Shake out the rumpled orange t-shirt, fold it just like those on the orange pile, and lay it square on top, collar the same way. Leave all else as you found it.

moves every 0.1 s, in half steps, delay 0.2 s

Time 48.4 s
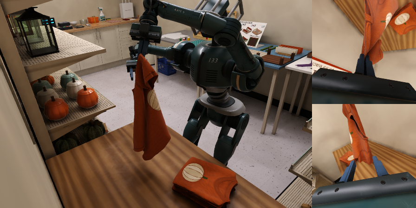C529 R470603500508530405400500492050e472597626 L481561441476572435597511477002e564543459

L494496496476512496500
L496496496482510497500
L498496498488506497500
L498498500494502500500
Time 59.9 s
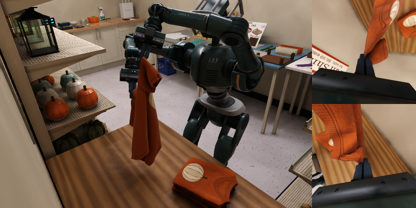C529 R465609466496573432408471475002e459574578 L483564439471568433594532491002e568543453

R480466522516502519500 L506506499513488513500
R478464522518502520500 L504506498515488513500e511500491
R478464522518504522500 L504506498515488515500
R480464522516504521500 L506506499513490515500
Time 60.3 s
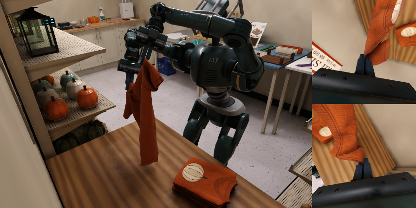C529 R460601471483580442413461471002e462567577 L484565438469571437590543504002e570544451

R480464522516502521500 L506506499513490515500
R480464522516502519500e521466494 L504506496513488513500
R478464522516502519500 L504506496513488513500
R478462522516502521500 L504506498513488513500
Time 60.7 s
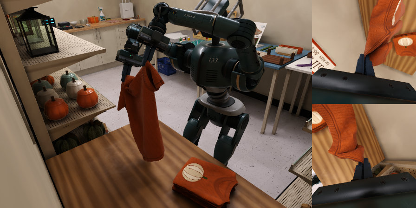C529 R455592477467583455420450467002e466559576 L485567438466574442583552517002e573544448

R480462522518502522500 L504504498513488513500
R480462522518504520500 L504504498513488515500
R478460522516504521500 L504504498513488515500
R480460522516502521500 L506506499513490513500
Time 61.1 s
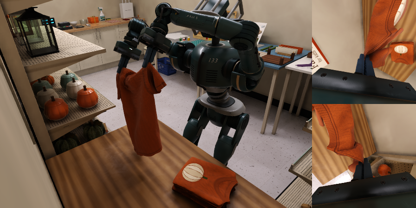C529 R450584482454582467427443461002e471554574 L486568437462575446575559530002e575546445

R480462522516502519500 L506506499513490513500e517500489
R480462522516502519500 L504506498513488515500
R480464520516502519500 L504504496513488513500
R482466519514502519500 L502504498511490511500
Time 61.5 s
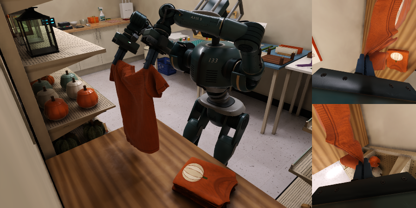C529 R446576486443578476435439456002e474549573 L487569437459576450567563541002e578546442

R487474513511502515500 L502504498507492509500
R491482511507502511500 L502502498505494506500
R496490506 L502500500504498504500
R498496502502500502500
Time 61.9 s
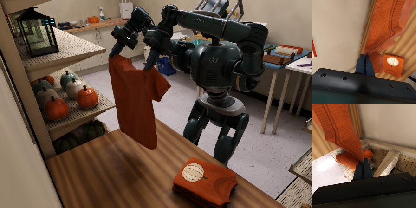C529 R443570490433573484441436451002e477546572 L488570437457576452559564549002e580547440

hold
hold
hold
hold
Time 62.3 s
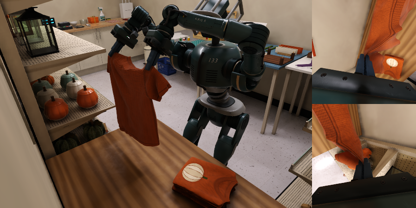C529 R443569490433573485442436451002e477546572 L488570437456576453559564549002e580547440

hold
hold
hold
hold
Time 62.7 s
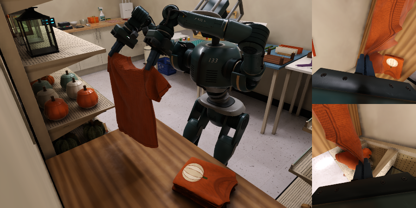C529 R443569490433573485442436451002e477546572 L488570437456576453559564549002e580547440

hold
hold
hold
hold
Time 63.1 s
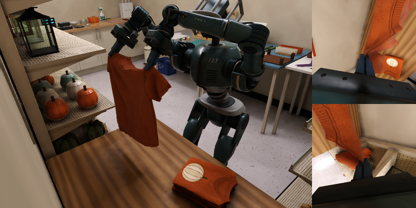C529 R443570490433573484442436451002e477546572 L488570437456576453559564549002e580547440

hold
hold
hold
hold
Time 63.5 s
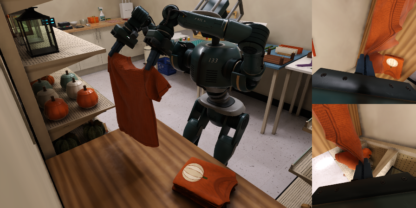C529 R443570490433573485442436451002e477546572 L488570437456576453559564549002e580547440

hold
hold
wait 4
R530452525 L530452525
R545422536e530468523 L545422538
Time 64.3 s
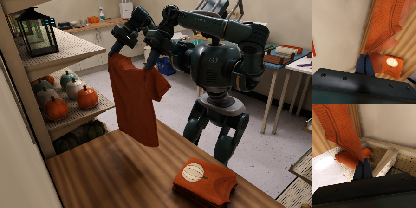C529 R443569490433573485441436450002e477546572 L488569437457577453559564549002e580547440

R485494487e503498482 L485494487
R412588424e469538437 L410586426e441544485
R410594426502500498500 L410592424e451540486
R476526480 L476526478
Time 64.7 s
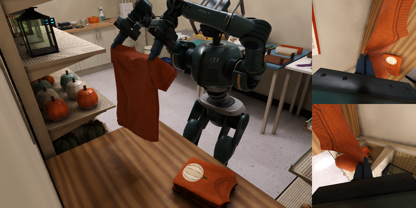C529 R440569487433573485441436451002e478546568 L484569434456576452559564549002e577548441

R568428556 L568428556
R603390585 L603392587
R519480518 L521482518e511488507
R419586433 L419586433e451538488
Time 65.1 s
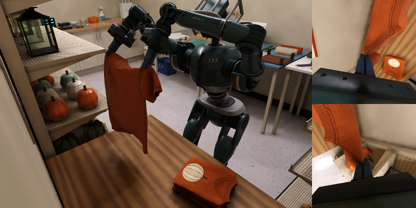C529 R448559494433572483442434451002e480543573 L493559441455575452558566548002e582544442

R410594426 L410594424
R476526480 L476526478
R570428556 L567426558
R603390587e539450567 L605390587e562446523
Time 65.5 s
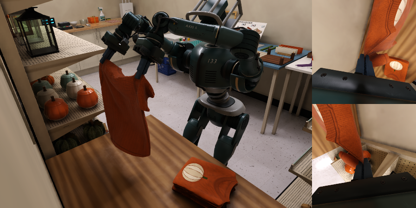C529 R435574483434574485441437450002e476548565 L479574430457577453559563550002e575550440

R521480518e511486515 L523480516e513486507
R421584435 L421584433e449540484
R410594426 L410594426
R464538471 L464538471
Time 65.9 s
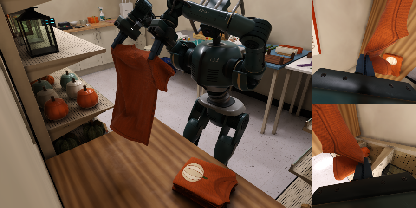C529 R436573484434574485441437450002e478546568 L481573431457577453559563550002e577548441

R506492502 L506490504
R504490500 L502490502
R487504489 L487504489
R487506489 L487506489
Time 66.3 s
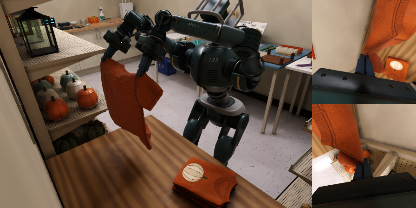C529 R435573483433573484441436451002e476548565 L479573430456576452559564549002e574550440

R496498498 L496498498
hold
hold
hold
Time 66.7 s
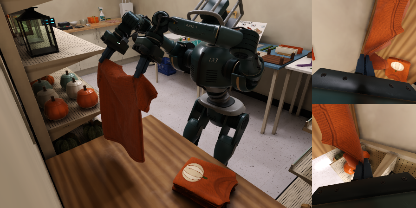C529 R433573482433573485441436451002e476549563 L478573429456576452559564549002e573551440

hold
hold
hold
hold
